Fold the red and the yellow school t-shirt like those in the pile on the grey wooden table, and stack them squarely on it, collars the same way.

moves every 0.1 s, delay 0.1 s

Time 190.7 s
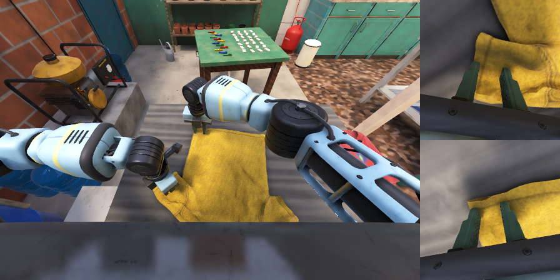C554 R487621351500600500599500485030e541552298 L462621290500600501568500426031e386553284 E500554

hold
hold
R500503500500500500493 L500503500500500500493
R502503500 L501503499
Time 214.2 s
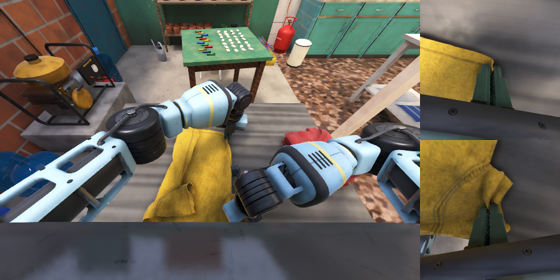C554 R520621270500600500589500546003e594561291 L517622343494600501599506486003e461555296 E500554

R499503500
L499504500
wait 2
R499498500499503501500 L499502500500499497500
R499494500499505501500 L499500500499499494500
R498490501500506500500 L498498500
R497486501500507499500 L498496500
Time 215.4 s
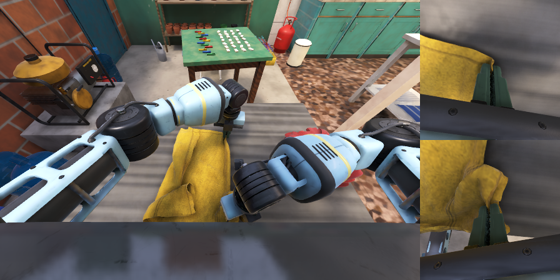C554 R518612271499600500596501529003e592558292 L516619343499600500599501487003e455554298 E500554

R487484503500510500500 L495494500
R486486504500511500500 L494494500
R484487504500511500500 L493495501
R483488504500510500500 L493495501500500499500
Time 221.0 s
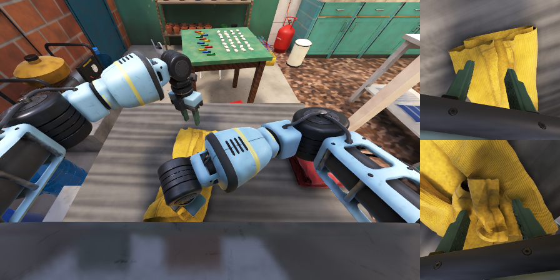C554 R477616279493600507574510433062e554557299 L479600348509599494580489441042e416547299 E500554

R484499515 L485496499503516504500
R483498515 L485497499503516503500
R483498515 L484497500503516503500
R485497514 L485497500503516502500
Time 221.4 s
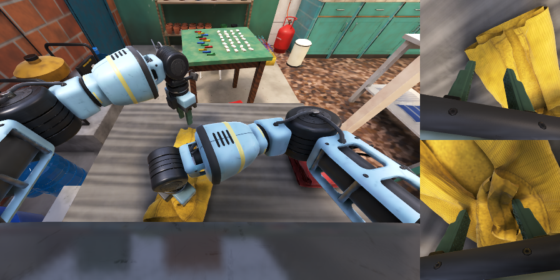C554 R470615286493600507574510433062e549557298 L473598347503600497564496423042e412545298 E500554

R488495512e491493500 L486498500502515502497
R490491509 L487499500501515501500
R492486507499500499500 L488499501501515500500
R494482505 L489499500500514500500
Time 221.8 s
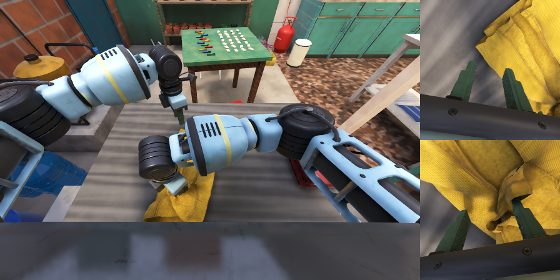C554 R466612290493600506574509433062e545554298 L467597348500600500545500411039e407544297 E500554

R495480503499500499500 L491499500500512500500
R498484502 L493499500500509500500
R499488501 L496500500500507500500
R500494501 L498500500
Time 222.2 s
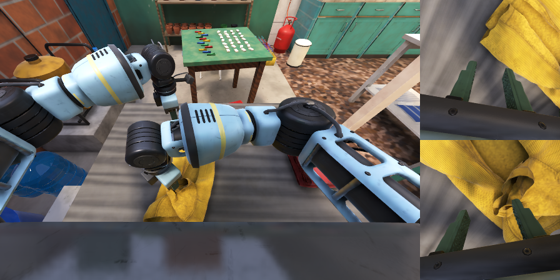C554 R464605291494600505574508433062e544550299 L463597348501600500529500404039e405544296 E500554

hold
hold
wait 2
R500499500500499499500
R501495500499497499500 L500500500500501500500
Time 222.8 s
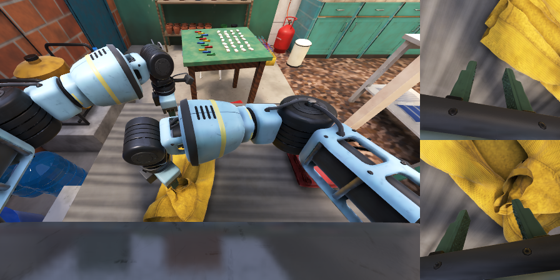C554 R464604292494600505574508433062e543550299 L463597348501600500528500404039e405544296 E500554

R503490500499495498496 L501499500500502500500
R508483502498492497500 L502497500500503500500
R511479503497488497500 L502496500500504499500
R515482504497485497500 L502497500500504499500
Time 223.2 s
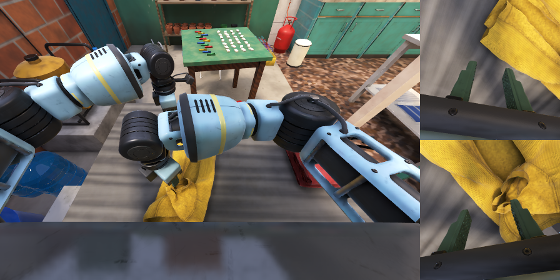C554 R466598292497600502581504441058e545546299 L463596348501600500524500403039e405544296 E500554

R519488506498483497496e514489504 L501498500500504499500
R525493509499482498500e521491504 L501499500500504499500e499496500
R530496511500482499500 L501499500500503499500
R535497514500482500500 L502499501501503499500
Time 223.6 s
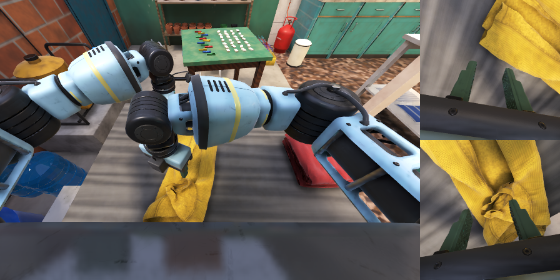C554 R475593295500600500593500463054e554543301 L464595348502600500518500402039e405543296 E500554

R538497515499482500497 L501500501500503500500
R540497517499482500500 L500499501500504500500
R541498518500482500500 L501499501500504499500
R541499519500482500500 L501499501500503499500
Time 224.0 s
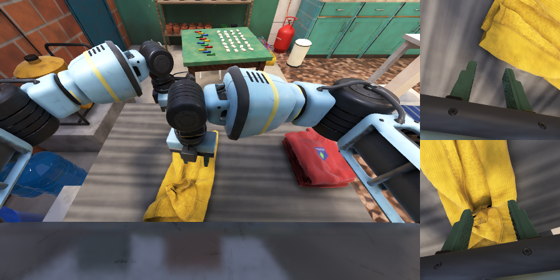C554 R492592302500600500599500489051e571543301 L464595348503600500513500401039e405543296 E500554

R540499519500482500500e539497493 L501500502500503499500
R539499519500482499500e536496492 L500500502500503499500
R535499518500482499496e531496492 L500500501500503499500
R530500518500482500500e526497492 L501500501500503499500
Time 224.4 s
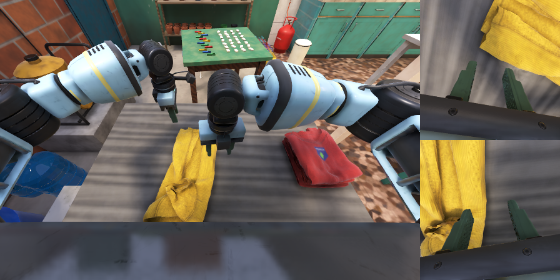C554 R509592310500600500599500516051e586542297 L464595349505600500509500400039e405543296 E500554

R527500517501482501500 L501499501500503499500
R526500517502482501500 L502499501500503499500
R524501516502482501500 L501500501500504499500
R522501517501482501500 L501501501500504499500
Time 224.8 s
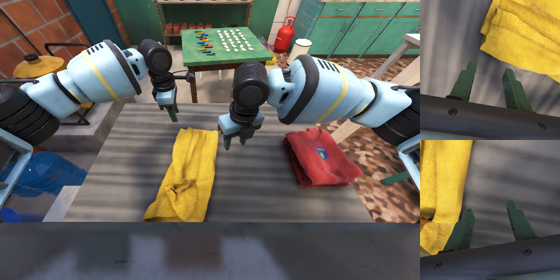C554 R521592317499600501591500542047e596541293 L465595349506600500504500400039e405543296 E500554

R521501517501482501497 L501501501500504499503
R520502516502482501500 L502500501500503499500
R520502516502482501500 L502500501500503499500
R519502516502482501500 L502500501500504499500
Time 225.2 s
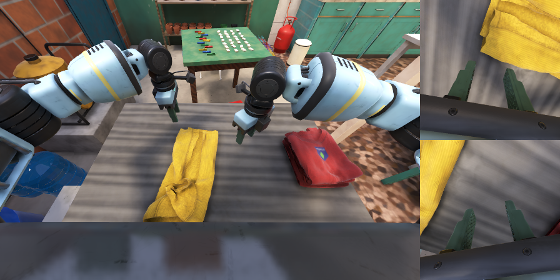C554 R530592324497600503576501565044e603542290 L466595350508600500499500400042e406543297 E500554

R517503515502482501500 L502500501500504498500
R514503514501484501500 L502500501500503498500
R512503513501486501500 L501500501500503499500
R508502510501489501500
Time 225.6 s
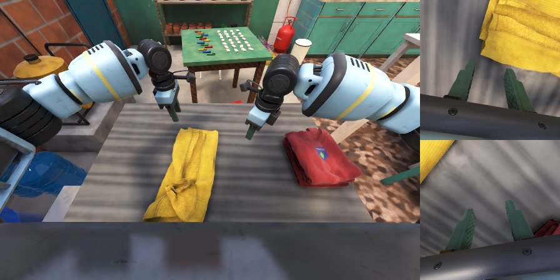C554 R537593330494600503558501581044e606543288 L466595350510600499493500400042e406544297 E500554

R505502506501492501500 L501500500500501500500
R502501503e502497499
R501500501
hold
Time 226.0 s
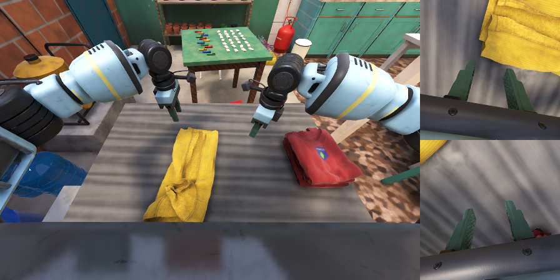C554 R539594333493600504550500587044e607542287 L467595350510599499492500400042e406544297 E500554

hold
B500501500
B499505500
B497512500
B494521501
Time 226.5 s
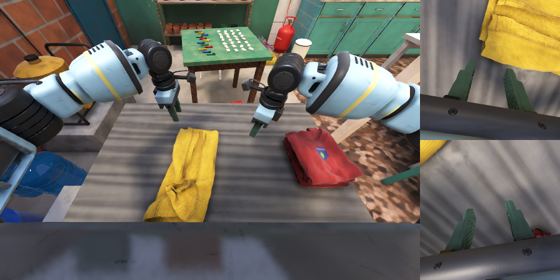C554 R539594333492600504550500587044e605542287 L466595350510600499492500400042e405544296 E500554

B493527501
B492529501
B493527501
B494523501
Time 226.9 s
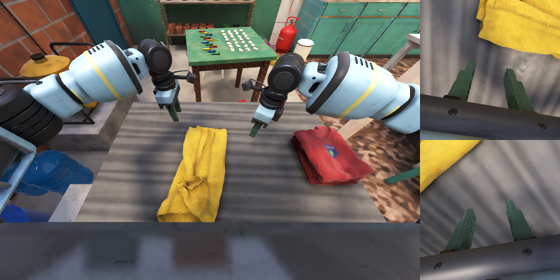C554 R539594333493600504550500587044e606542287 L467595350510599499492500400042e405544296 E500554

B496516501
B498507500
hold
hold
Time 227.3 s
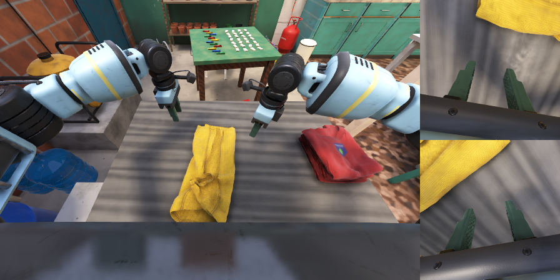C554 R539594333493600504550500587044e608542287 L467595350510599499492500400042e407544297 E500554

hold
hold
hold
hold
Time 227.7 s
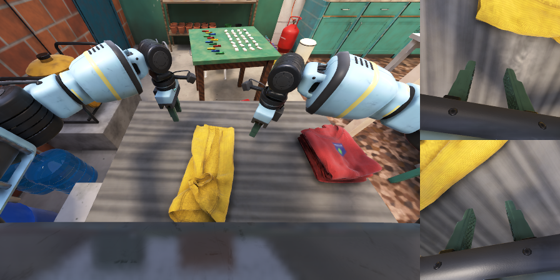C554 R539594333493600504550500587044e607542287 L467595350510599499492500400042e406544297 E500554

hold
R496500496500497500500
R492500491500494499500
R486500485500491498500
